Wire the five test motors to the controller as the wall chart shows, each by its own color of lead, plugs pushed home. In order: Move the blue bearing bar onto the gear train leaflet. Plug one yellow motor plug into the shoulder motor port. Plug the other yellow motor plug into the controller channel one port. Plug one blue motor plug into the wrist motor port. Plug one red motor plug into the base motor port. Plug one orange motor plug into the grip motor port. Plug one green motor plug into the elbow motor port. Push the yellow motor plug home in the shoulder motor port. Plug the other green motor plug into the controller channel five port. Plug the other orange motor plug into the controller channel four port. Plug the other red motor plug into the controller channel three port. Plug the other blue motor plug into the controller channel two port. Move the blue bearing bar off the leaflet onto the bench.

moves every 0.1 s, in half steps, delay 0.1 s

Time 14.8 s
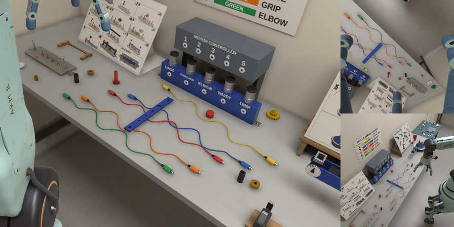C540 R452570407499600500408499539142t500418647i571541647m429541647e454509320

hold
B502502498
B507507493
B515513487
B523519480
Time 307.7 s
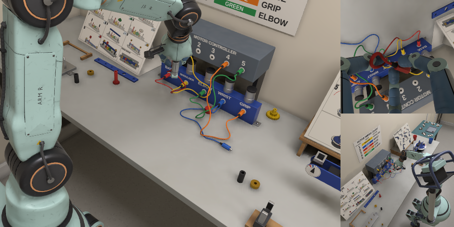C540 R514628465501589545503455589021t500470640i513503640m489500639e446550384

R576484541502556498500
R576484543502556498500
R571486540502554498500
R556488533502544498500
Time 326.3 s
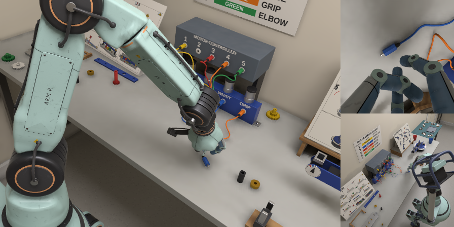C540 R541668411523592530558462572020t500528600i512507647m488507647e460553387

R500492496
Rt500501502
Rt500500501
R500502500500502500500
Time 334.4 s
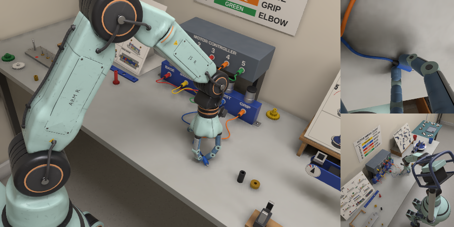C540 R540680417505599484530483406080t500382622i512505648m488505648e475562399

R487466508t500545522m512496485
R479448513t500534510
R476438517t500527503
R474436517t500523501
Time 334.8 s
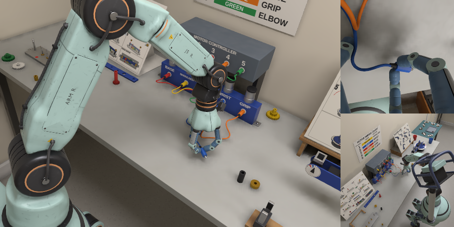C540 R537673419505599484530483406049t500427646i512501640m488502640e470560397

R476438517t500519500i488499493m512498493
R479448513t500513499
R485458510t500511496
R489472507t500512492i489500494m512499493
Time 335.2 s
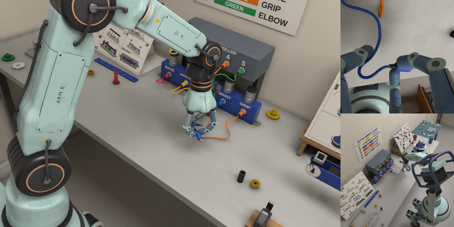C540 R532660422505599484530483406033t500451647i512501639m487502639e462556394

R493480505t500512490
R496490502t500514490m511499493
hold
R500500500
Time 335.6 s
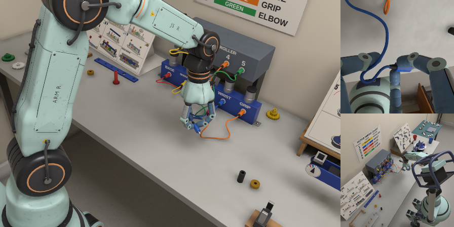C540 R530655424505599484530483406023t500467636i512501638m487503639e459555393

Rt500503499m510499494
Rt500502501
Rt500499506
Rt500499504
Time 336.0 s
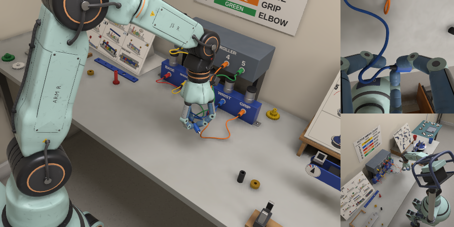C540 R530655424505599484530483406019t500473633i512501638m487503638e459555393

Ri490500495
Rt500500501
hold
hold
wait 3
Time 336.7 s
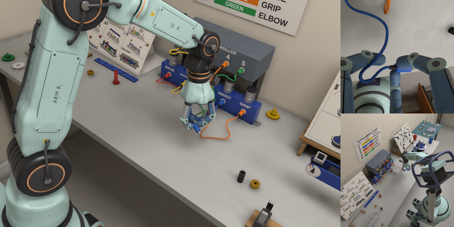C540 R530655424505599484530483406020t500471639i512501638m487503638e459555393

hold
hold
hold
hold
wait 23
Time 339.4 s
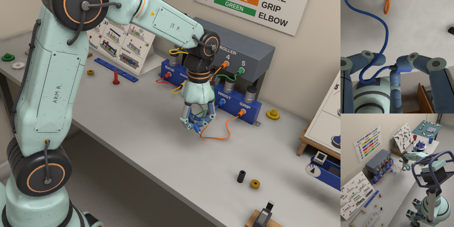C540 R530655424505599484530483406020t500471639i512501638m487503638e459555393

hold
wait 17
R493496511496490499500
R485490522494478497500
R474482533489466495500
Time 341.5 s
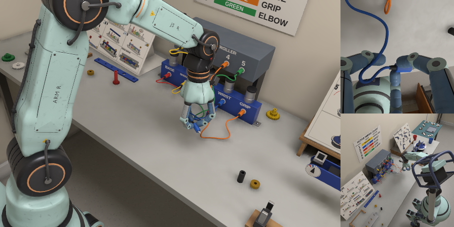C540 R530655424506598483533482407020t500471639i512501638m487504638e459554393

R465478543487458494500
R462476549487452492500
R460476551487450490500
R460476551487450490500
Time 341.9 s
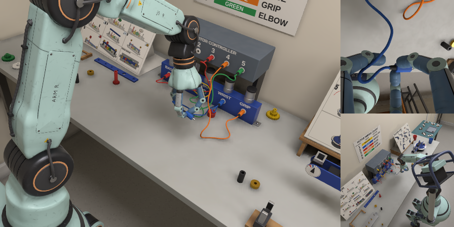C540 R523650433517596478558472423020t500471639i512501638m487504638e454553392

R462476551488450487500
R464474549490450487500
R468472548493448489500
R480468551497448492500
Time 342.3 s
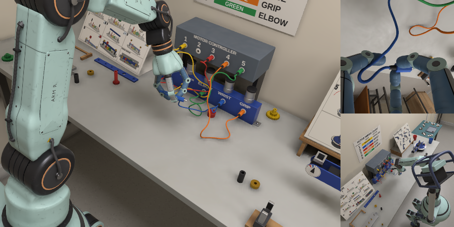C540 R515644444535591479579459453020t500471639i512501638m487504638e450552389

R492464551499448494500
R502458552500446496500
R510456551500446500500
R512456551500446500500
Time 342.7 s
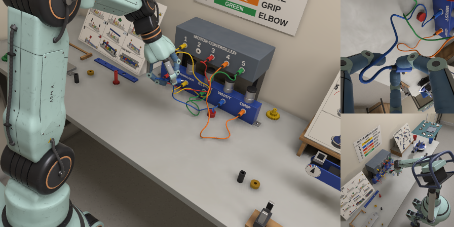C540 R512636456545589494588454489020t500471639i512501638m487504638e448551385

R514456551500446500500
R517458552500446500500
R520464552500448500500
R526476551500446500500
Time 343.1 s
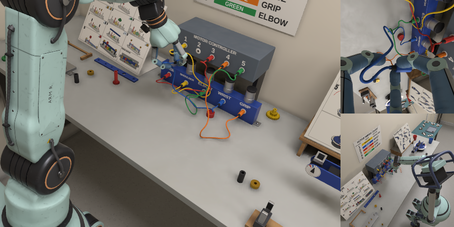C540 R515627468544589512585455525020t500471639i512501638m487504638e448551385

R533486552500446500500
R539494552500448500500
R540502549500450500500
R533504540502460500500
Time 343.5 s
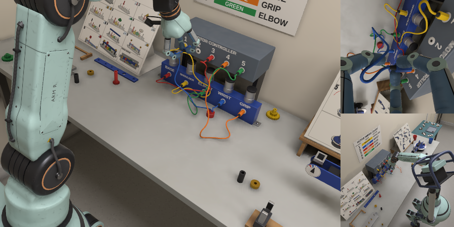C540 R522623480535589528569455557020t500471639i512501638m487504638e451552391

R524502527502472500500
R512502513500484500500
R502502504
hold
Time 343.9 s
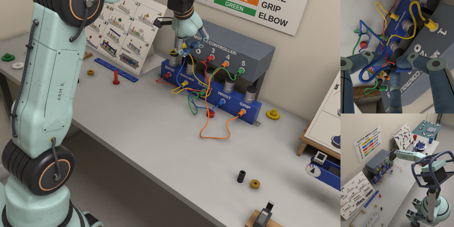C540 R527624487528589536555455571020t500471639i512501638m487504638e456555396

hold
hold
hold
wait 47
R497516506500504500500
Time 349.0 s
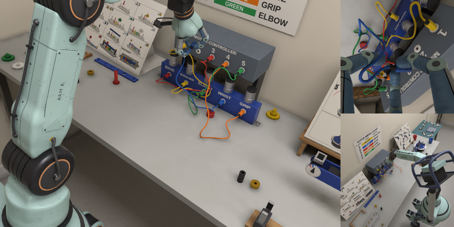C540 R527624487528589536554455571020t500471639i512501638m487504638e456555396

R492536513498508502500
R491554523495514505500
R494558531495520505500
R504546534497518504500
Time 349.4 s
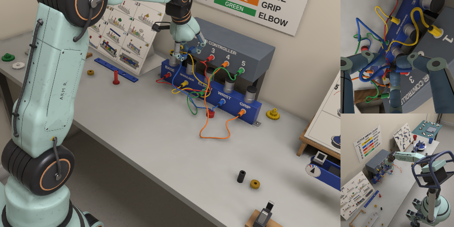C540 R526631489528590532560457568020t500471639i512501638m487504638e458556399

R512526533496512502500
R518512530498508502500
R517504526500506502500
R512500515500504500500
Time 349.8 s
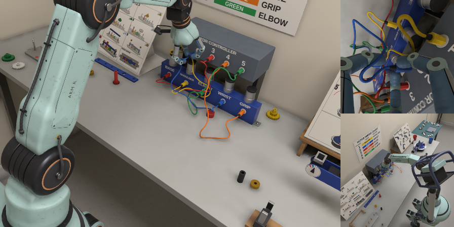C540 R528638496529592526568461563020t500471639i512501638m487504638e463561408

hold
hold
hold
hold
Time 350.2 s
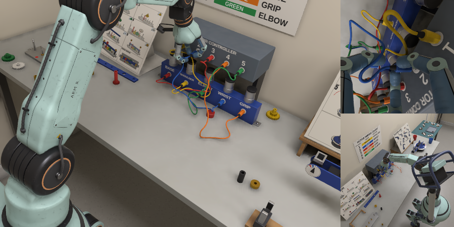C540 R529638498529592526569461561020t500471639i512501638m487504638e464562410

R502502502498500502500
R502502504
R505502507
R507500509
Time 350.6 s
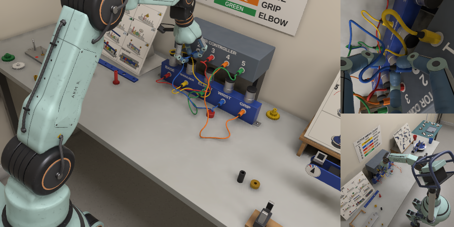C540 R530638499528593525569462562020t500471639i512501638m487504638e464563411

R509500511
R509502511
R510502513
R510500513
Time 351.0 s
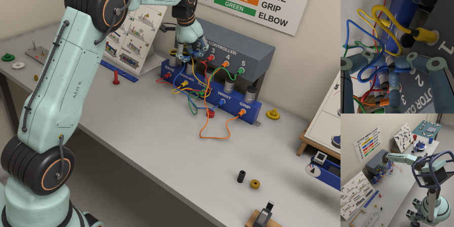C540 R531638501528593525569462562020t500471639i511498637m486501637e466565413

R510502513
R510502513
R502502504
R495500495
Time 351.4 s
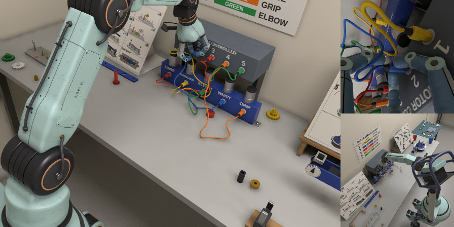C540 R532638502528593525569462562020t500471639i511496636m486500637e467566414

R495500495
hold
hold
Ri509505502m494503499
Ri510510504m492507501
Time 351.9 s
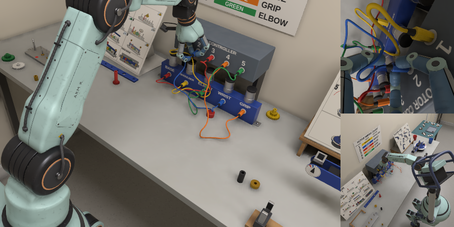C540 R532638501528593525569462562020t500471639i511499637m487503638e466565413

R500500500i511513506m491509502
Rt500500501i509509505m492508505
Ri505507505m498502504
R500500502500502500500m501499503
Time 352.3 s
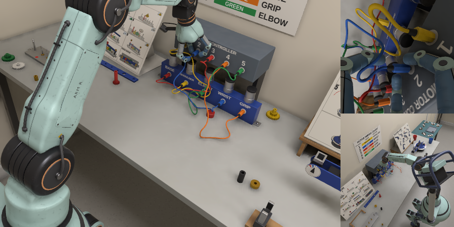C540 R531638501528593525569462562036t500471639i521508642m477512641e466565413

Rt500499501i502507504m503497501
Rt500495503i502507503
Rt500490506i502507503
Ri501507501
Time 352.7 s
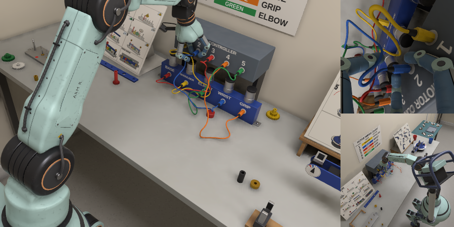C540 R531638501529592525569462561036t500468642i521509645m479510643e466565413

Ri501507499
Ri500507497
Ri501507497
R502498500498498502500
R499496494495492505500i503507501
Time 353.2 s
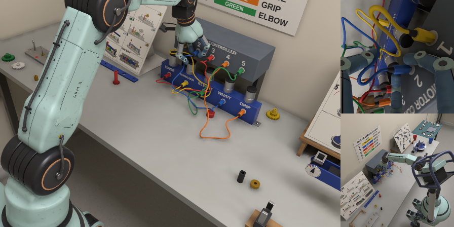C540 R531638501528592525569462562040t500461646i520509641m480510642e466565413

R497494488493486509500i505506504
R492494485491484511500i502500503
R492494483491484509500i498496503m501500502
R492494487493484507500i496496502m502500503
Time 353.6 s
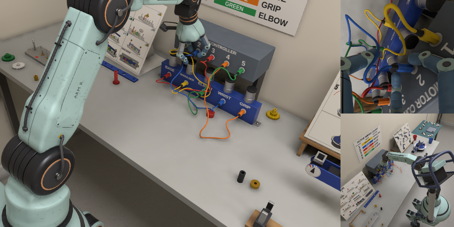C540 R530637499521595523565469569044t500461646i524515644m480510642e467565413

R495496491495490507500i496498502
Ri497499501m502500502
hold
hold
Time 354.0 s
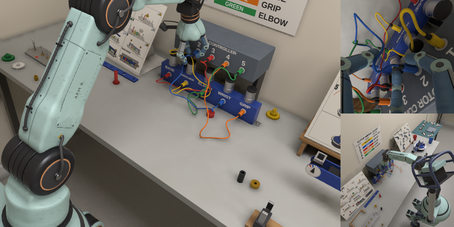C540 R529637496515597521560474575039t500461646i520511646m481510646e468565413

Ri493496501m508496501
Ri493496501
Ri493496500m508496500
Ri492496499m507496499
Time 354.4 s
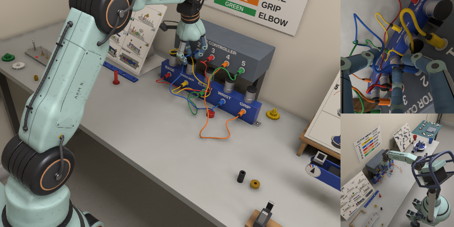C540 R529637496515597521560474575032t500461646i515508648m486508647e468566413

hold
Ri493497498m507496498
Ri491495497m509495497
Ri488495495m511495495
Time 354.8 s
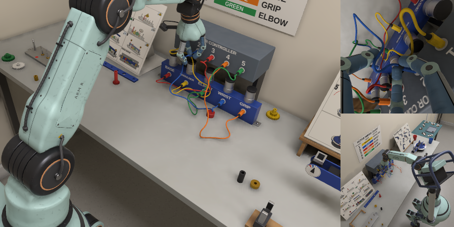C540 R529637497515597521560474575025t500461646i510505648m490505648e468566413

Ri486495494m513495494
Ri485495492m515495492
Ri484496491m516496491
hold
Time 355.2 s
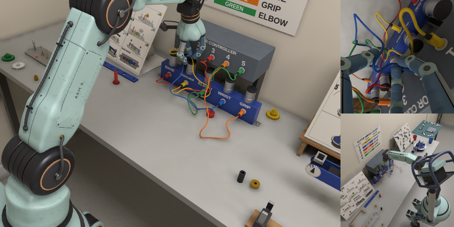C540 R529637497515597521560474575023t500461646i509504648m491504648e468566413

hold
R502500504
R505500507
R508500513
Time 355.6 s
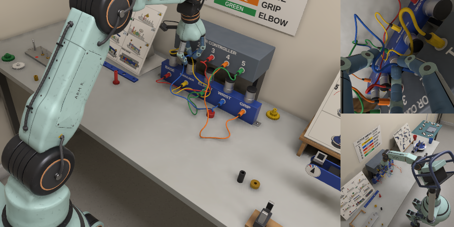C540 R529637497515597521560474575022t500461646i509502647m491502647e468566414

R510500517
R515500520
R517502522i498509501m503509501
R514502518i498515502m503514502
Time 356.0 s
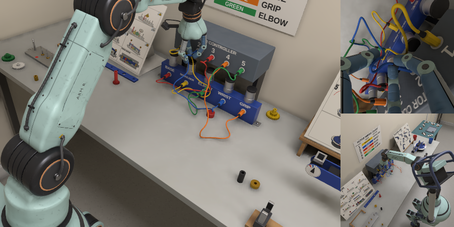C540 R530637499515597520561475576024t500461646i508495645m491496645e470568416

R507502509i501516504m501515503
R497500494i502517504m500515503
R490500485i503517505m500516503
R493500489i501516504m501515503
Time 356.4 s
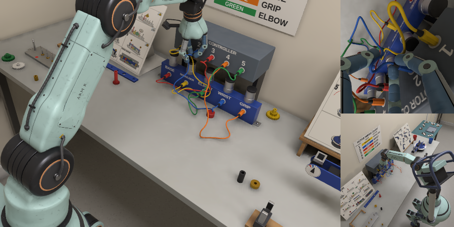C540 R530637499515597521560475575024t500461646i511500647m490500646e470568416

hold
R502500502
hold
Rt500489500i507504500m491505500
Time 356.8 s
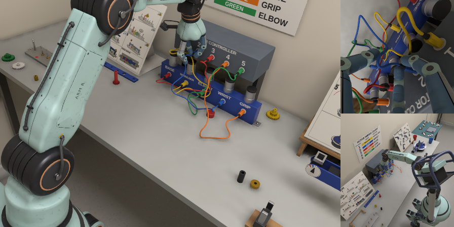C540 R529637497515597521560474575029t500461646i512509650m490509649e469566414

Rt500479500i508504499m492504499
Rt500480500m492504499
Rt500476497i507505500m492504500
Rt500475494i504502499m494502500
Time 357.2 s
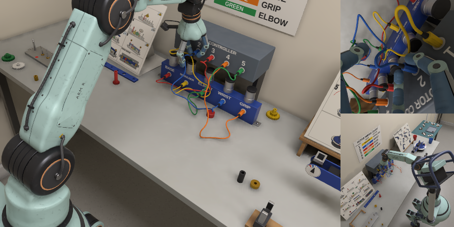C540 R530637498515597521560474575054t500440647i519513649m482513648e469567414

Rt500477493m496500499
Rt500484495i501499499
Rt500489497i501499499m499499499
Rt500492498
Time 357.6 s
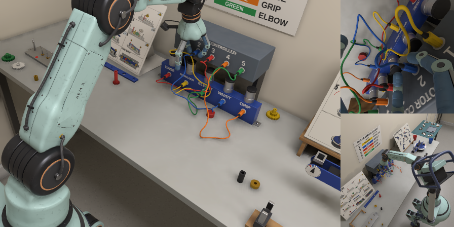C540 R530637498515597521560474575077t500413640i522514648m478514647e469567414

Rt500492497
Rt500492497
Rt500492497
Rt500493497
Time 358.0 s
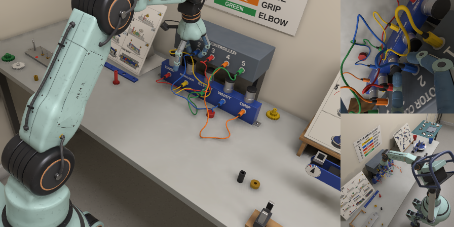C540 R529637498515597521560474575085t500402636i523513647m477514647e469567414

R500496500t500492495
R498482498t500492494
R496464497t500492494
R487446490498500498500t500494496
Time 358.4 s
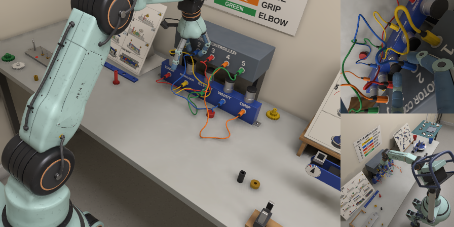C540 R529634498515597521560474575092t500391630i523513647m477514647e468566414

R475440481t500495496
R461448475498500502500t500495495
R448460468496500502500
R443468465494500503500
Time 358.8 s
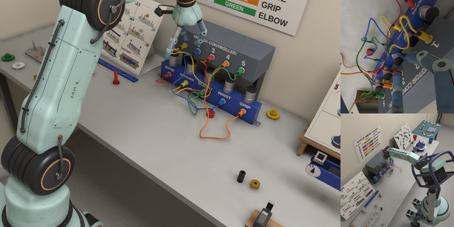C540 R523622493515597520560475576097t500384624i523513647m477514647e464562409

R443470463494500503500
R452476470496500502500
R465482476496500502500
R480490488
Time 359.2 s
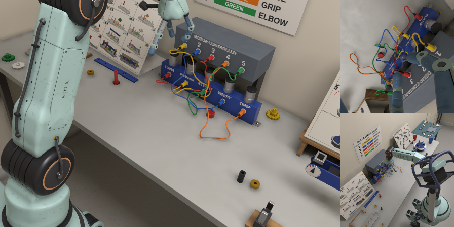C540 R511616486514598517561478576098t500383622i523513647m477514647e457557401

hold
hold
hold
R483508512498500502500t500520516i509505495m491505495
